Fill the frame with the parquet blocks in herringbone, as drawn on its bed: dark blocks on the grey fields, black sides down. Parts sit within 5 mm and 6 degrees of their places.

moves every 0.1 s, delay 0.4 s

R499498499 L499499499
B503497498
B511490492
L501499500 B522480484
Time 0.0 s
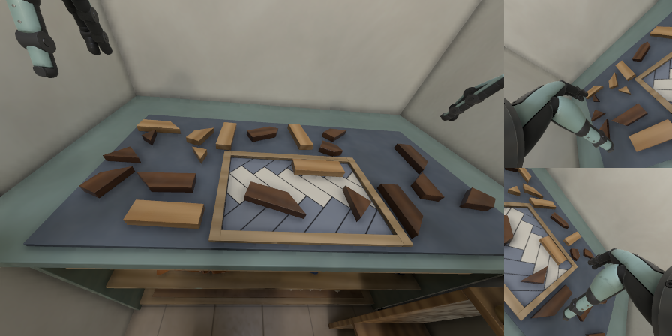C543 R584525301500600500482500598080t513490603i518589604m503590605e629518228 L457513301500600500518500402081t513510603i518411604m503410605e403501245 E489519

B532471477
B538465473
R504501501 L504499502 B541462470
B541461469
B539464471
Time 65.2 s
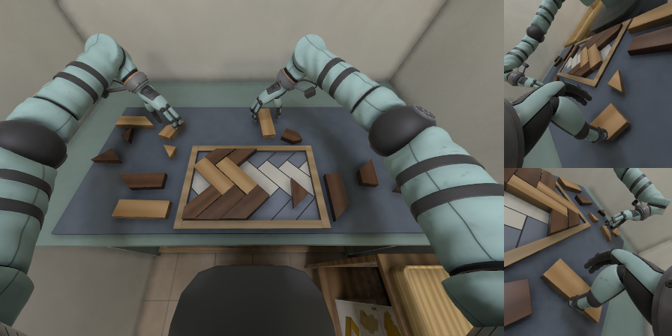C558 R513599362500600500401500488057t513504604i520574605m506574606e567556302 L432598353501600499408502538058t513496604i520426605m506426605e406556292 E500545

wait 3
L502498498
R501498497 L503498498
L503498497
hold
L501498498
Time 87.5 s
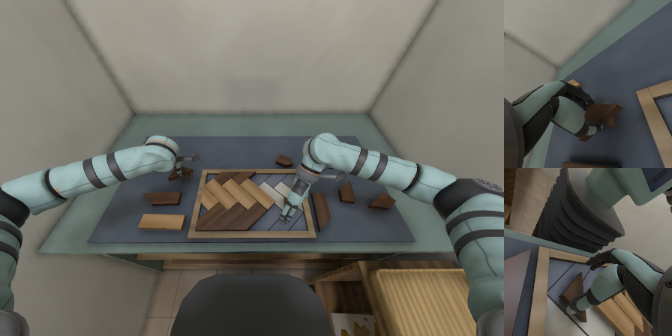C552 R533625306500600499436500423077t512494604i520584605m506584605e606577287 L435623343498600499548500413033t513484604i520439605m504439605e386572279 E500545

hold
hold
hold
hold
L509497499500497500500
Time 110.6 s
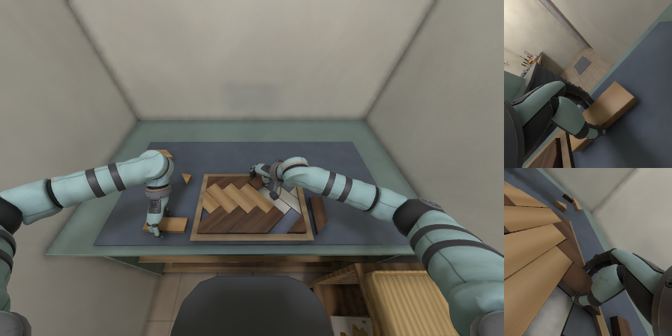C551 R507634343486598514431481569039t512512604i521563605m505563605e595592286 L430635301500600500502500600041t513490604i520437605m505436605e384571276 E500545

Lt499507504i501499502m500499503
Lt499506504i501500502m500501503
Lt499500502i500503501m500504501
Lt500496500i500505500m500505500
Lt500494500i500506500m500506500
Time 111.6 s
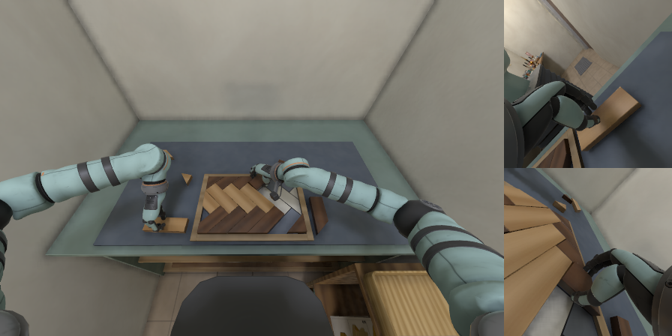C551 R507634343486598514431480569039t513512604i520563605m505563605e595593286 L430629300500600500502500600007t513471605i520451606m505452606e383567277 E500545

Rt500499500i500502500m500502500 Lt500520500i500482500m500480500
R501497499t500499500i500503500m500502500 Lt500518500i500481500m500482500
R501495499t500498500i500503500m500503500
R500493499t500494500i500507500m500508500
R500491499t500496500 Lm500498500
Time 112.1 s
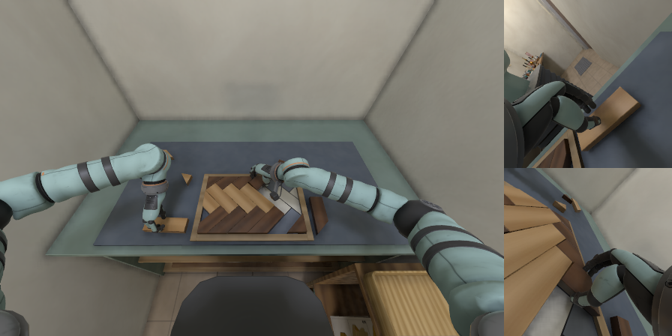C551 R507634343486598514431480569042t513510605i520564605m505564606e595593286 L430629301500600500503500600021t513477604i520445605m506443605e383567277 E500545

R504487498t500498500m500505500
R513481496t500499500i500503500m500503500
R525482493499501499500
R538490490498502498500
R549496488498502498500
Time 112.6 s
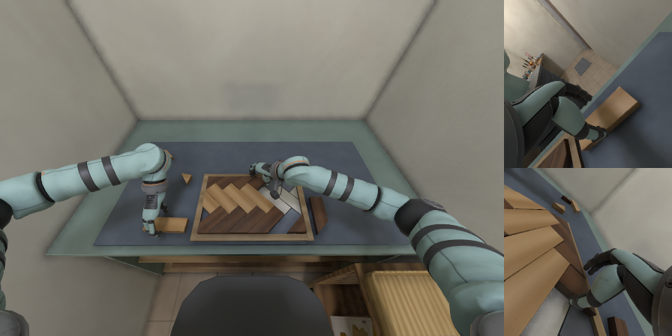C551 R507632343486598514431480569053t513505605i520571605m506571606e595592286 L430629301500600500503500600057t513495604i520426605m506426605e383567277 E500545

R555498486498502498500
R559499485497503498500
R560499485497503498500
R560499485497503498500
R560499485497503498500
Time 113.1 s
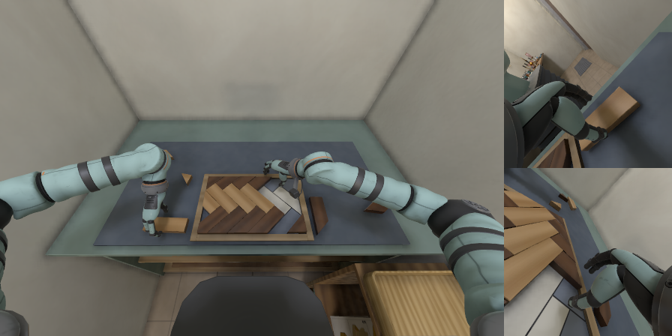C551 R524626339488598513432483571057t513504605i520574605m506574606e609584280 L430629301500600500503500600057t513495604i520426605m506426605e383567277 E500545

R560500485497503497500
R560500485497502497500
R559501485497502498500
R559501485497503498500
R559501485497503497500
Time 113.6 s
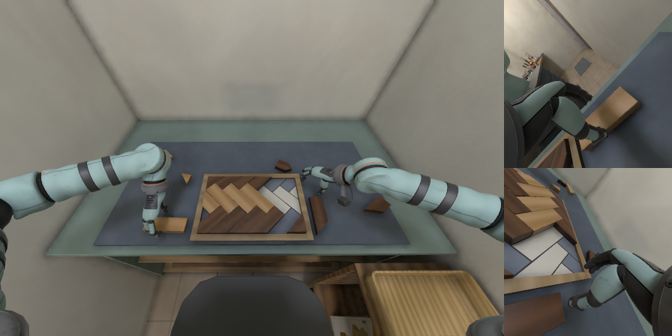C551 R557626331492599509435489576057t513504605i520574605m506574606e628568262 L430629301500600500503500600057t513495604i520426605m506426605e383567277 E500545

R559502485497503497500
R555502486498502498500
R547502488498502498500
R535502491
R520502494
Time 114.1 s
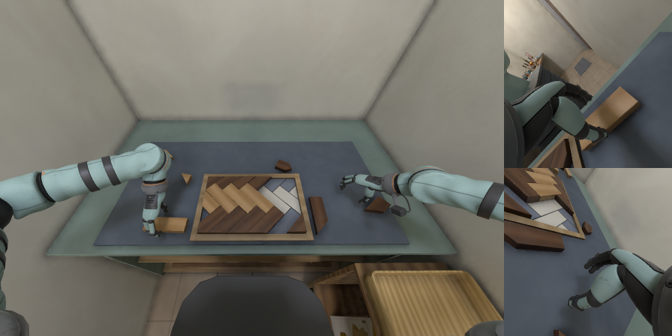C551 R590627323497600504439495579057t513504605i520574605m506574606e635549247 L430629301500600500503500600057t513495604i520426605m506426605e383567277 E500545

R509501496499500499500
hold
hold
hold
hold
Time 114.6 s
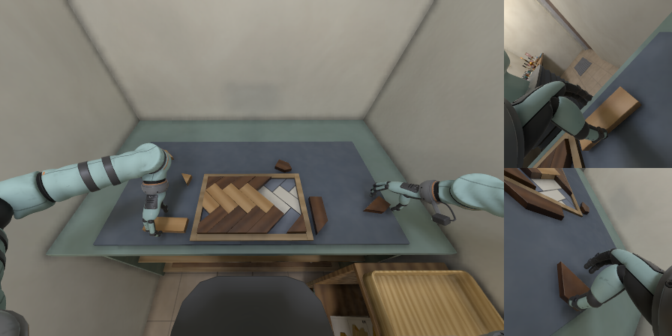C551 R613629318499600501442499581057t513504605i520574605m506574606e635544241 L430629301500600500503500600057t513495604i520426605m506426605e383567277 E500545

hold
R498499499 L498499499
hold
hold
hold
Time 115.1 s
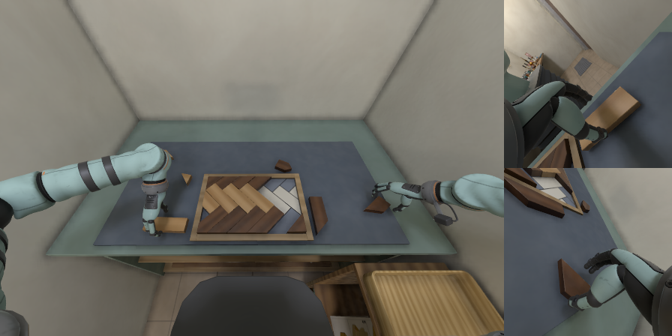C551 R614629318500600500442500581057t513504605i520574605m506574606e635544241 L430629301500600500503500600057t513495604i520426605m506426605e383567277 E500545

L500505499
L499511499500500501500t500497500i500502500m500503500
L499512499t500494500i500505500m500505500
L499511499m500505500
L499508499t500495500i500505500m500505500
L500503499t500495500i500505500m500505500
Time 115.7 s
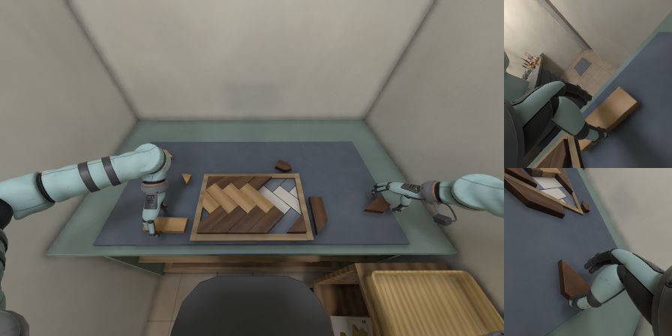C551 R613630318500600500442500581057t513504605i520574605m506574606e635544241 L430630301500600500503500600057t513495604i520426605m506426605e383568277 E500545

L500500499i500505500m500505500
Lt500501500i500505500m500505500
Lt499500500i500501500m500501500
Lt500491499i499503500m500504499
Lt501480497i499506499m500506498
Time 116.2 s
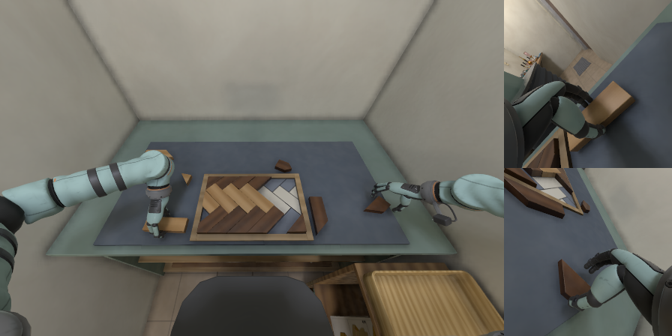C551 R613630318500600500442500581057t513504605i520574605m506574606e635544241 L430636301499600500503500600045t513489604i520432605m506432605e384572277 E500545

Lt502476495i499509498m499509497
L499496499i499510498m499510497
L499491499t502478495i499512498m499512497
L500486499m500512497
L500484499t501478495
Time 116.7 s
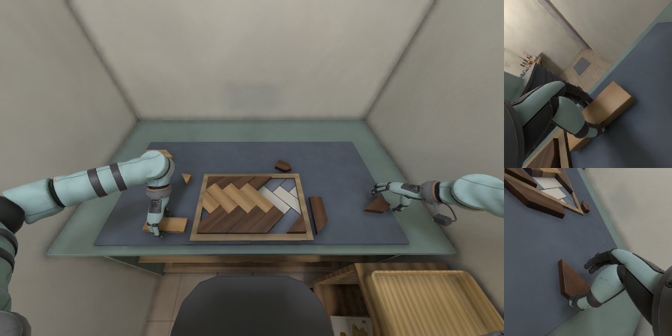C551 R613630318500600500442500581057t513504605i520574605m506574606e635544241 L430636301499600500503500600040t513488604i520435606m506435605e384572277 E500545

L500488499
L499493499
L499496499
hold
hold
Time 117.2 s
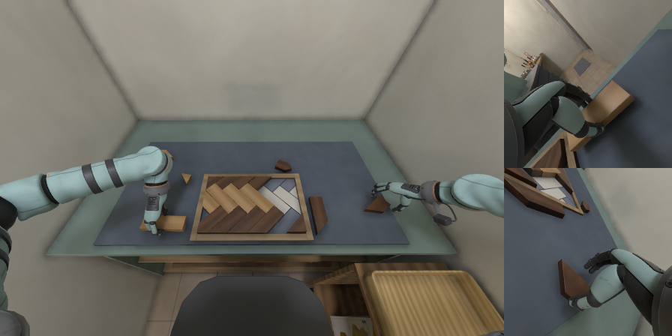C551 R613629318500600500442500581057t513504605i520574605m506574606e635544241 L430631301499600500503500600039t513487604i520435605m505435605e383568277 E500545

L509493502500494500500
L520488505500486500500
L532491508500476500500
L543496511500467500500
L552499513500461499500
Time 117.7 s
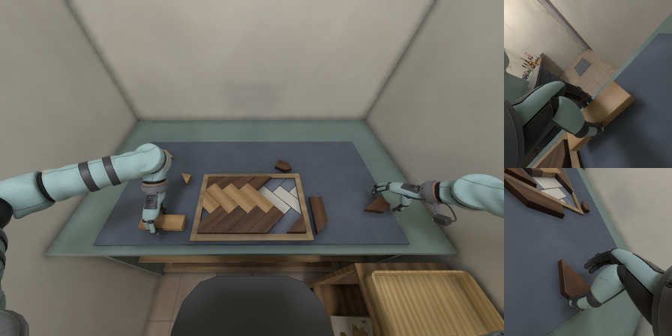C551 R613630318500600500442500581057t513504605i520574605m506574606e635544241 L430630301499600500503500600039t513487604i520435605m505435605e383567277 E500545

L557499514501457499500
L559499515501455500500
L559498515501455499500
L559498515501455499500
L560499515501455499500
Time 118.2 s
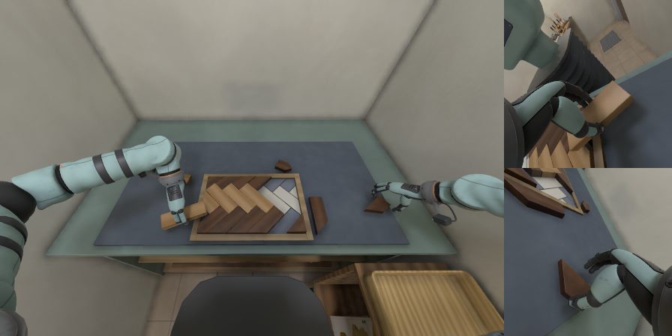C551 R613630318500600500442500581057t513504605i520574605m506574606e635544241 L450627306499600499454500589039t513487604i520435605m506435605e388570283 E500545

L560500515501455499500e527515513
L560500514501455499500e533516514
L560500515502455499500e542516516
L559500514502456498500e550519514
L551500512502462498500
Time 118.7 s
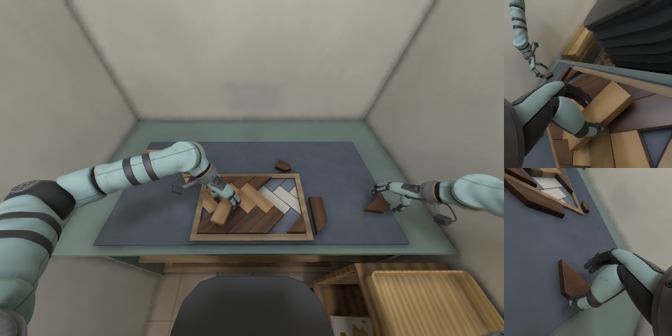C551 R613630318500600500442500581057t513504605i520574605m506574606e635544241 L483627316498600498403498523039t513487604i520435605m506435605e398577289 E500545

L541500509502469499500
L526501506502479499500
L513500503502489499500
L504499500
hold
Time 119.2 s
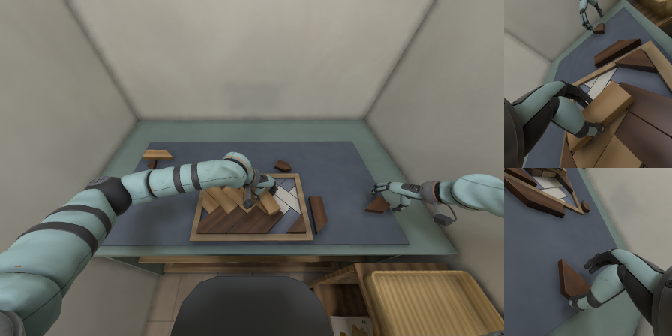C551 R613630318500600500442500581057t513504605i520574605m506574606e635544240 L514628324500600498416499446039t513487604i520435605m506435605e422586297 E500545

hold
hold
R500504499 L500503499500499499500
R499509500500499500500t500503500i500497500m500497500 L500507499
R499511500t500505500i500495500m500495500 L499506499
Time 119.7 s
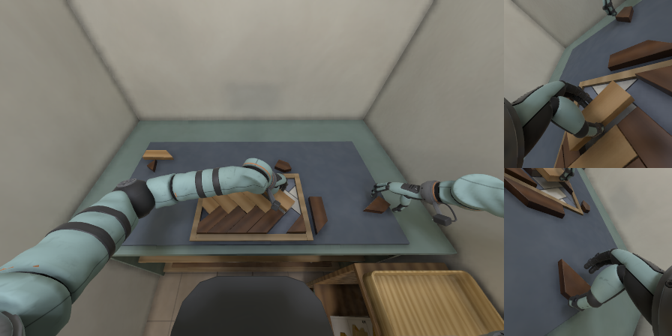C551 R613630318500600500442500581057t513504605i520574605m506574606e635544241 L522629326501600499429500430039t513487604i520435605m506435605e431589297 E500545

R500511499i500495500m500495500 L498504499
R499507499t500505500i500495500m500495500 L496503499
R499502499t500504500i500495500m500495500 L494501499
R499500499t500504500i500495500m500495500 L495501500497499502500
Rt500504500i500495500m500494500 L498501501494499505500
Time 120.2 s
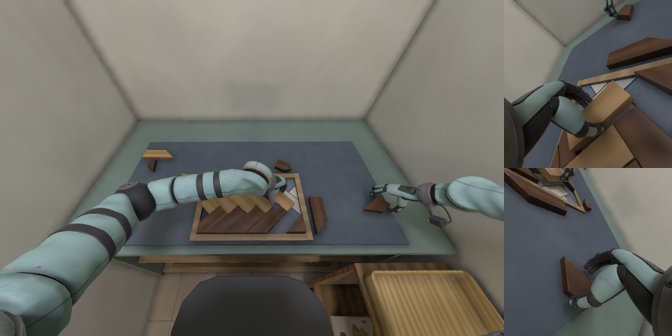C551 R613633318500600500441500581052t513506605i520571605m506572606e635548241 L522632326502600499429501429039t513487604i520435605m506435605e431591296 E500545

Rt499500500i500499500m500499500 L501502502492500509500
Rt500508499i499497499m500496498 L502502502490500510500
Rt501517498i499493499m500493498 L502500501493500507500
R499498498t502524495i499490498m499490497 L500498501497500503500
R499494498 L499498499
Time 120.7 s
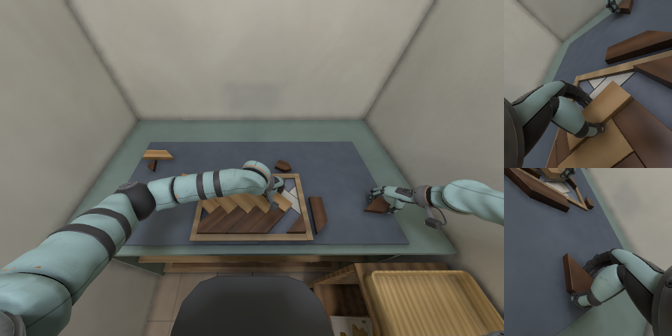C551 R613636318500600500441500581042t513511605i520565605m506565606e635550242 L521634326498600495430495429039t513487604i520435605m506435605e432590297 E500545

R498490499t501523495i499488498m499488497 L499498499
R499486499m500488497
R499483499t501522495
R499487499
R499492499
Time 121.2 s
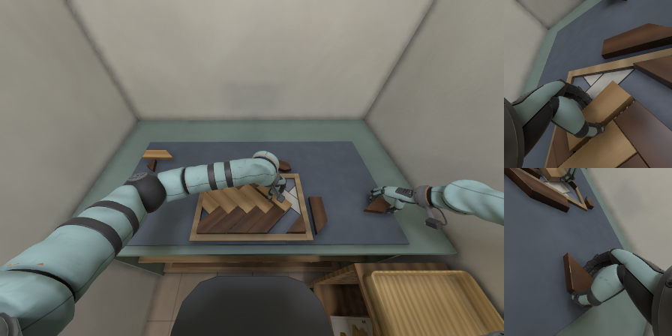C551 R613635318500600500441500581039t513513604i520564605m505564605e635549241 L521635327487598484431480430039t513487604i520435605m506435605e438586299 E500545

R499496499
hold
hold
R492492501500493501500 L499498499500501500500t501483497i500509499m499509498
R484488503500484501500 Lt500494500i500503500m500503500
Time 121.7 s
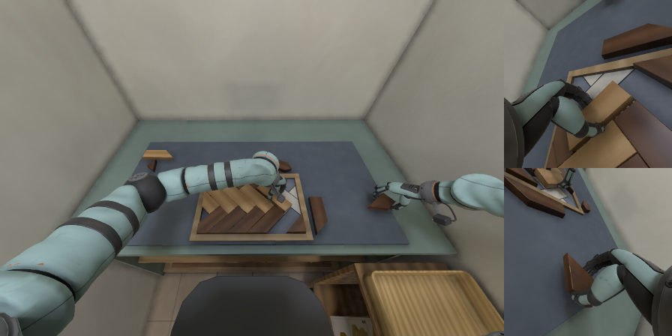C551 R613630318500600500441500581039t513513604i520564605m506564605e635545241 L521635327487598484431480430039t513487604i520435605m506435605e438586300 E500545

R475491506500474500500 Lt500501500i500499500m500499500
R467496509500465500500e497529523 Lt500501500m500499500
R460498511500459500500 L499497499t500501500i500498500m500498500
R456498511500455500500 L499494499t500502500i500498500m500498500
R455498511500453500500 L499491499500499500500t500505500i500494500m500495500
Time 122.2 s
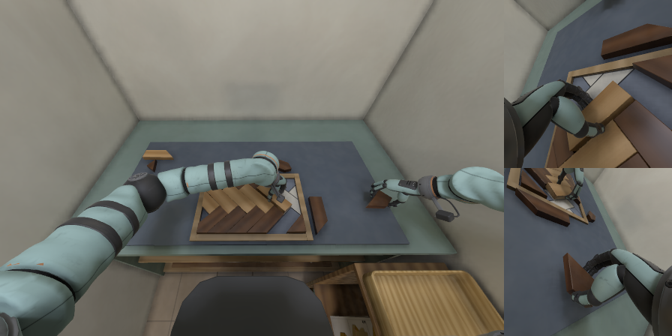C551 R608627319500600500428500569039t513513604i520564605m506564605e635546242 L521635327487598484431480431041t513488605i520435605m505435606e438586300 E500545

R455497511500452500500 L498488499t500502500i500497500m500498500
R455497511500452499500 L490484502500499500500t500506500i500494500m500494500
R455498511500452499500 L480481507501497499500t500504500
R454498511500453499500 L467486512501495499500i500497500
R454498511500453499500 L456493517501493499500
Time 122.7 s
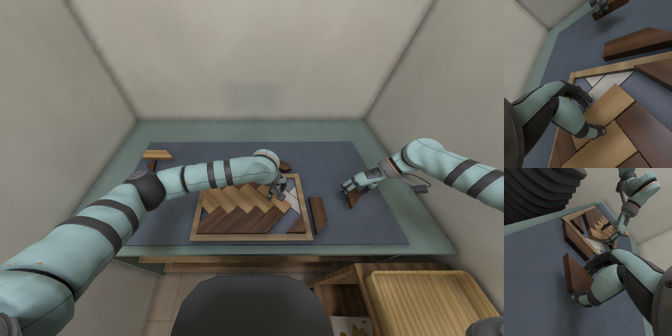C551 R586627326499600499400499493039t513513604i520564605m506564605e629564260 L521632327487598484431480430048t513491605i520430605m505431606e438585300 E500545

R455499511500452499500 L447497520502491499500
R456499511501452499500 L442498523503490499500
R456499511501453499500 L441498523502490499500
R456500511500453500500 L442498523502491499500
R455501510500453500500e435487521 L442498523503491499500
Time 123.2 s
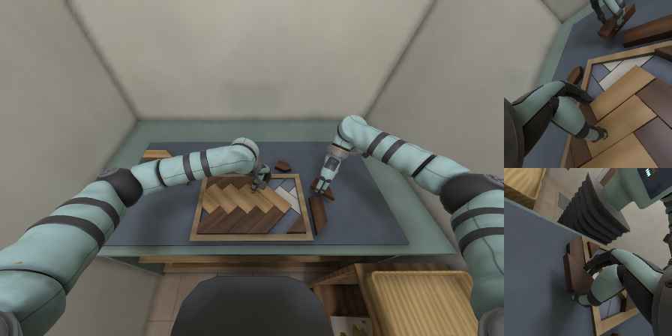C551 R561627332500600499446499416039t513513604i520564605m506564605e606572288 L505626333490598485438482424057t513495605i520426606m505426606e426582300 E500545

R457501510501454499500e437484515 L441498523503490499500
R464500509502460499500e447491507 L441499523502490500500
R471500507501468500500e458496501 L442499523502490500500
R482501504501479501500e473499500 L444498524503490500500
R492501501501489500500e486503499 L444499524503490500500
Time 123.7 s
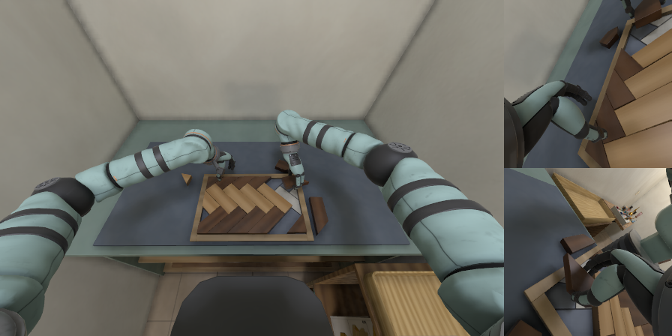C551 R536628339501600500534499406039t513513604i520564605m506564605e573568305 L473626347495599488453488413057t513495605i520426606m505426606e404579291 E500545

L444500523503490500500
R501499499 L443500523503490500500
L443500523503490500500
L443500523504490500500
L443500523504490501500
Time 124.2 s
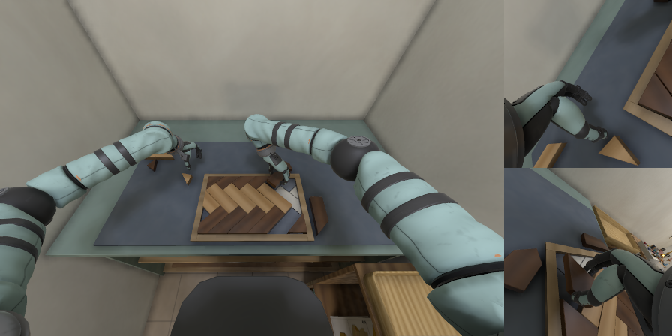C551 R525629343501600501571500430039t513513604i520564605m506564605e554565307 L440626361499600492470492405057t513495605i520426606m505426606e392575283 E500545

L445501523503491501500
L453502520503492501500
L463502516502493501500
R501498498 L476501509502495501500
L489500504
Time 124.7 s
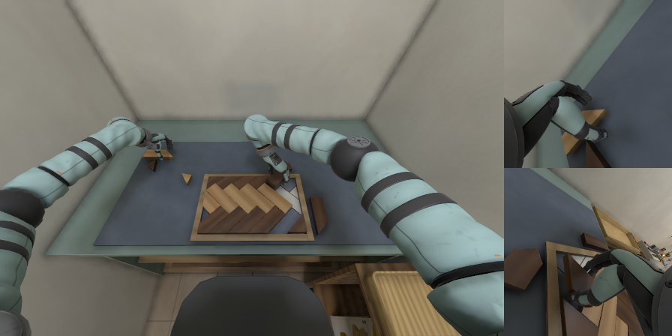C551 R525629343501600501571500430039t513513604i520564605m506564605e554565307 L408627375500600497489497401057t513495605i520426606m505426606e389574281 E500545

hold
L502498499
hold
hold
hold
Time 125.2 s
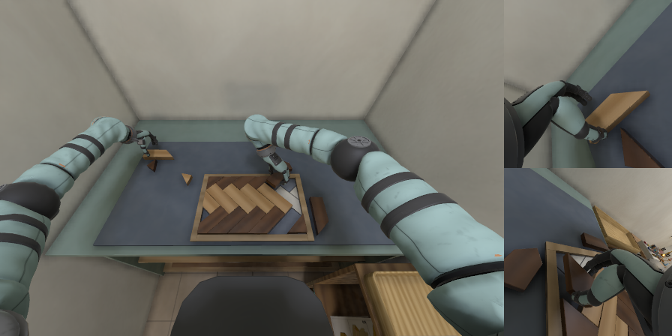C551 R525629343501600501571500430039t513513604i520564605m506564605e554565307 L392629381500600500497500400057t513495605i520426606m505426606e393574285 E500545

hold
R502499498 L503497499
R503499498
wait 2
R500499500501499500500 L502504498500499500500
R500501502501499499500 L502510498t500498500i500502500m500503500
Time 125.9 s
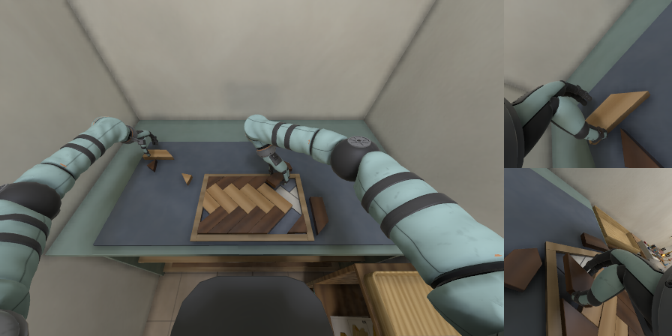C551 R525629343501600501571500430039t513513604i520564605m506564605e554565307 L393629381500600500497500400057t513495605i520426606m505426606e394574285 E500545

R500503501 L501512498500499500500t500496500i500504500m500505500
R501504499501500500500 L501511498t500496500i500504500
R501505499 L501506498t500496500i500504500m500505500
R501504498 L501501498t500496500i500505500m500505500
R499502497 Li500505500m500505500
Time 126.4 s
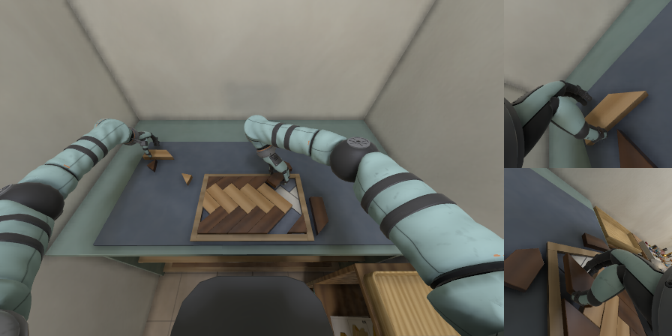C551 R525630343502600502572500430039t513513604i520564605m506564605e553566307 L393632381500600500498500400057t513495605i520426605m505426606e394575285 E500545

R497501497 Lt500496500i500505500m500506500
R499501496502500502500 L501498499t500496500i500505500m500506500
R501501496505500505500 Lt500501500i500503500m500500499
R503502496509500509500 Lt500492499i500503499m500503498
R505502495510500511500 L502497498t501483498i499506499m500507498
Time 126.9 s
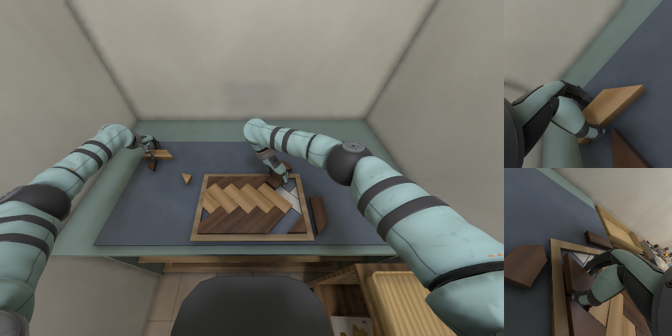C551 R524633343502600503572500430039t513513604i520564605m506564605e552568306 L393636381500600500499500400044t513490605i520433606m505434606e396577286 E500545

R504501497507500508500 L502494498t501476495i499510498m500510497
R502499499503500503500 L501490498
R500498500501500501500 L500484498t501477495i499512498m499512497
R500499499 L500480498
L501484498t502478495
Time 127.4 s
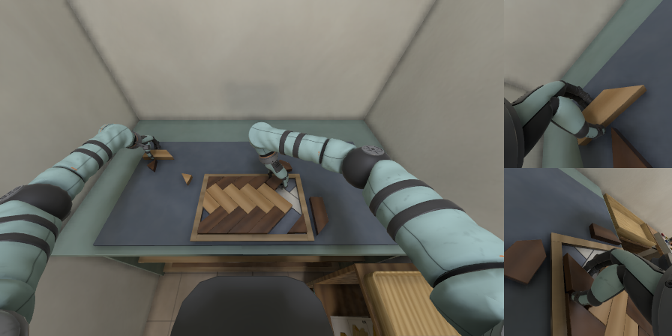C551 R524634342490599514571517431039t513513604i520564605m506564605e564571305 L393636381500600500499500400041t513489605i520436605m506436605e396577286 E500545

L502490499
hold
R501498499
hold
hold
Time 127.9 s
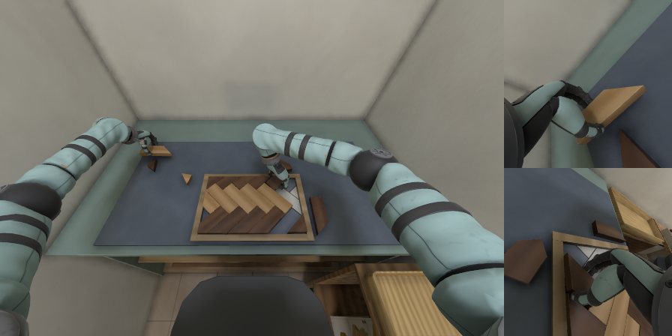C551 R524635343487598517570521432039t513513604i520564605m506564605e567572305 L393629381500600500499500400039t513488605i520436605m505436605e393574285 E500545

hold
hold
Rt501512498i500494499m500494499 L510491495500501500500
Rt501500500i500499500m500499500 L521487491500503500500
Rt500499500i500501500m500501500 L533490487500505500500
Rt500499500i500502500m500502500 L544495483500507500500
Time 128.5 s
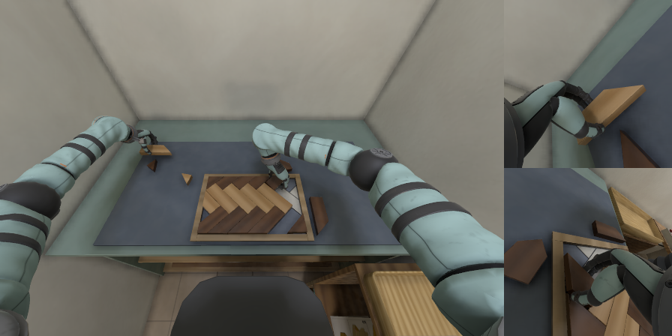C551 R524635343487598517570521432039t513513604i520564605m506564605e567572305 L393629381500600500499500400039t513488604i520436605m505436605e393574285 E500545

R501496499t499499500i500503500m500503500 L552498480500508499500e495501495
R501494499t500498500i500503500m500503500 L558498478500509499500
R501491499t499494500i500507500m500507500 L560498477499510499500
R502490498500501500500t500498500i500503500m500503500 L560498477499510499500
R506492495500507500500t500496500i500505500m500505500 L560498477500509500500
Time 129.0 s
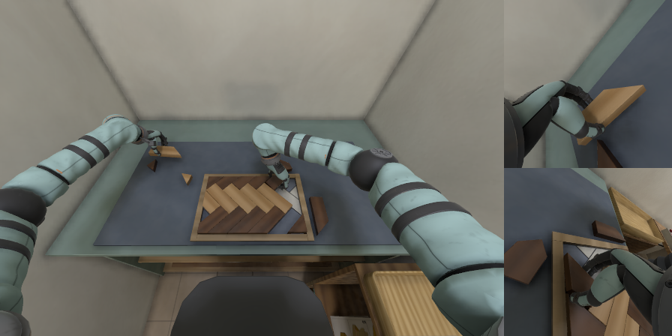C551 R524634343487598517570521432043t514510605i520566605m506566605e567572305 L409625375500600500490500400039t513488604i520436605m505436605e389574281 E500545

R512495492499514499500 L560499478500509500500
R519497488498523499500t500498500 L560498478499510499500
R525496485497532499500 L560498478499510499500
R530495482496539500500 L560498477500509500500
R532495480496543500500 L559498478500509500500
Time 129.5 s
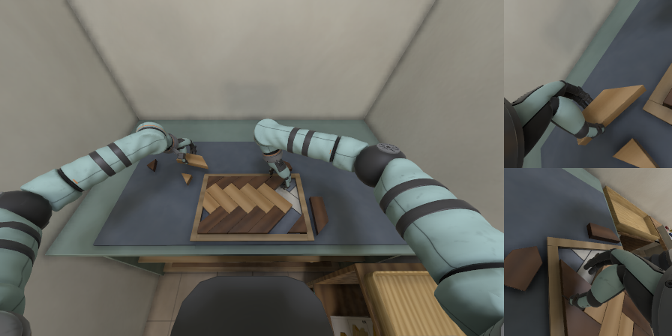C551 R526631341489598518565521427053t513506605i520572605m506572605e569569306 L442625363500600500473500404039t513488604i520436605m505437605e390576281 E500545

R534495479496545501500 L559499478500509499500
R534495479495545501500 L559500478500509499500
R534495480495545502500 L558500477500510500500
R534495480496545503500 L558500477499510500500
R535495480497545503500 L558500478499509499500
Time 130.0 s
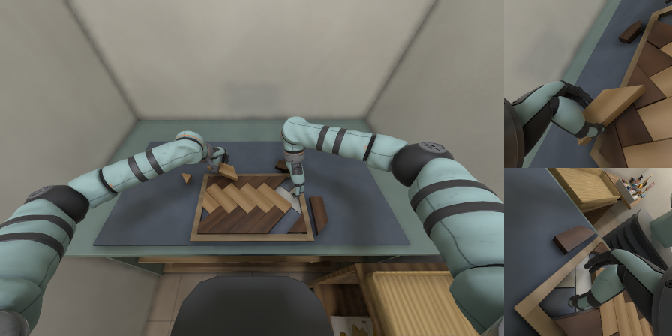C551 R541629332502599515503515401056t513505605i520574605m506574605e585565303 L474626352500600500456500410039t513488604i520436605m505437605e401581288 E500545

R535496480497545504500 L558500478500509499500
R534495479498545504500e541484452 L558501477500509499500
R533495480498543504500 L556501478500509500500
R528495482499537504500 L547501481500508500500
R522496485500530503500 L537501485500506499500
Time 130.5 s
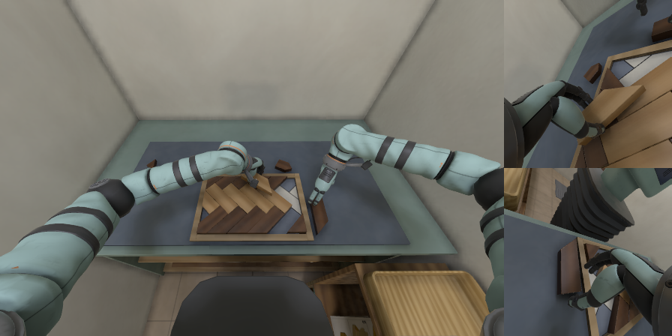C551 R560627321506600504426507433056t513505605i520574605m506574605e613563285 L507627340501600499441499419039t513488604i520436605m505437605e420587295 E500545

R513497491500520502500 L523501490500504499500
R505498496500510501500 L511501495500502499500
R501498498 L504500498
hold
R499498499500500500500
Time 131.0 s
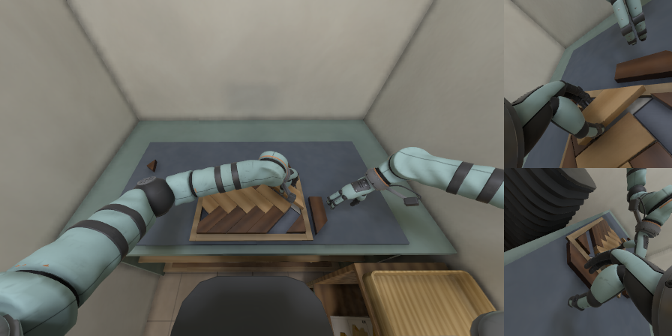C551 R575626313501600500400501497056t513505605i520574605m506574605e630553260 L533629330500600498430499429039t513488604i520436605m505437605e442588298 E500545

Lt500477495m500511497
hold
hold
L498499499
R498499499 L496499500
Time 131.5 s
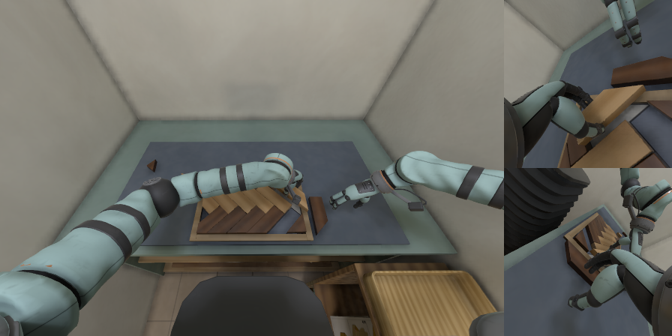C551 R576626312500600500400500503056t513505605i520574605m506574605e632551257 L536629329501600498429499430039t513488604i520436605m505436605e446589298 E500545

R497499499
L498498499
R499498499
Lt503477495
L499499499
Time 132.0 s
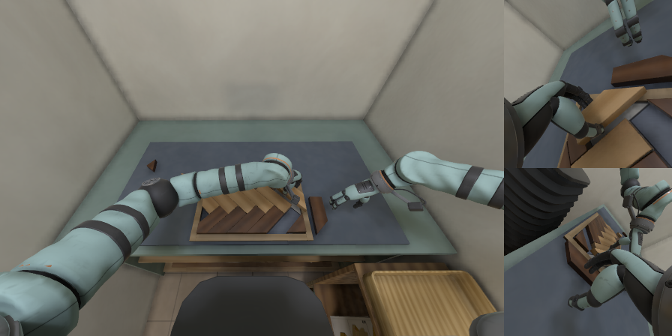C551 R576626312500600500400500503056t513505605i520574605m506574605e631551257 L535629330501600498429499430039t512488604i520436605m505436605e445589298 E500545

L499502499
L499505499500499499500
L499506499
L498505499
L495503499
L493501499
